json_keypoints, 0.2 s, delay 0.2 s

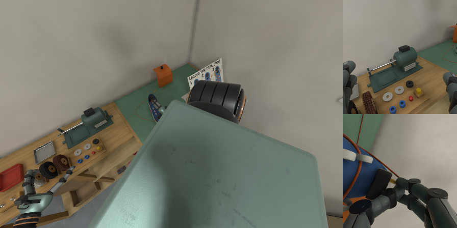R 467 -505 945, 93 -36 5, 13 46 88, 0, tips 0 -1 143, 12 2 146, -12 -1 145. L 589 134 1075, 62 -76 -19, -78 -59 -20, 126, tips 0 75 145, 12 -74 147, -12 -74 147. Base. Head -62 57. Camera 85 -63 1649, 25 -48 -84, -89 -46 0
{"right": {"points": [354.9, -461.6, 939.0, 465.2, -509.6, 936.2, 467.9, -500.4, 953.7], "thumb": [0.0, -1.2, 143.0], "index": [11.5, 2.1, 145.7], "middle": [-11.5, -0.6, 144.5]}, "left": {"points": [514.5, 225.0, 1098.1, 531.3, 90.9, 1060.0, 646.0, 176.3, 1089.8], "thumb": [0.0, 75.2, 145.4], "index": [11.5, -74.1, 146.5], "middle": [-11.5, -74.1, 146.5]}, "base": [0.0, 0.0, 0.000], "head": [-1.089, 0.998]}

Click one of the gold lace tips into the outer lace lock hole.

{"right": {"points": [333.2, -454.0, 943.3, 442.6, -505.2, 933.5, 447.2, -489.7, 963.4], "thumb": [0.0, -17.1, 145.7], "index": [11.5, 16.5, 147.1], "middle": [-11.5, 14.7, 146.6]}, "left": {"points": [514.4, 225.0, 1097.9, 531.3, 90.8, 1059.9, 645.9, 176.3, 1089.8]}, "base": [-0.1, -0.1, 0.000], "head": [-1.087, 0.999]}
